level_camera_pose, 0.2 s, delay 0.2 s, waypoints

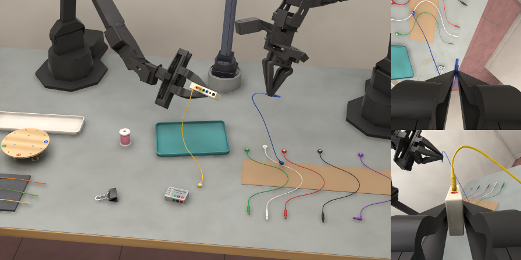R 31 816 1250, 86 10 -50, -40 73 -55, 14. L 167 723 1116, -26 89 -37, 16 -34 -93, 5. Camera 1005, 1 60 80, 100 -1 0
R508704563586510450460573445014 L542681529474589463516466407005

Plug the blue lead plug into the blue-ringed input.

R508704563586510450460574446005 L525676543465579450564482425000
